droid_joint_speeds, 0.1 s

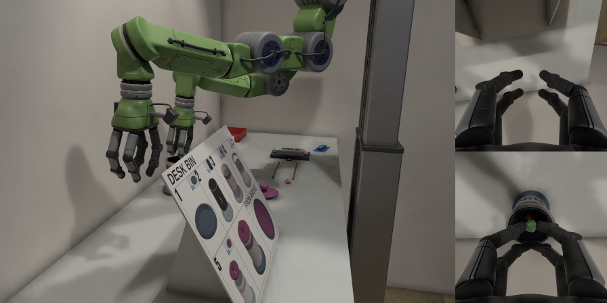R joints -44 30 4 69 133 121 91, 487 157 127, 14 -1 -99, 0 100 -1, 14, tips 18 -14 146, 18 15 147, -18 6 143, -18 -6 143. L joints 52 15 63 23 140 122 -16, 416 611 211, 6 -1 -100, 21 98 1, 26, tips 19 21 146, 18 -21 147, -18 -21 147, -18 21 146. Torso joints 842. Base. Camera 61 1347 465, 21 -94 -26, -97 -22 2

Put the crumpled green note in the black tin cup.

[0.00, 0.00, -0.01, -0.02, 0.05, -0.04, 0.04, 1.00, 0.000, -0.050, 0.020, 0.000, 0.080, 0.030, 0.000, 0.037, 0.014, 0.000, -0.037, 0.014, 0.00, 0.01, -0.01, 0.00, 0.00, -0.01, 0.00, 0.79, 0.000, 0.000, 0.000, 0.000, 0.000, 0.000, 0.000, 0.000, 0.000, 0.000, 0.000, 0.000, 0.001, 0.000, 0.000, 0.00]
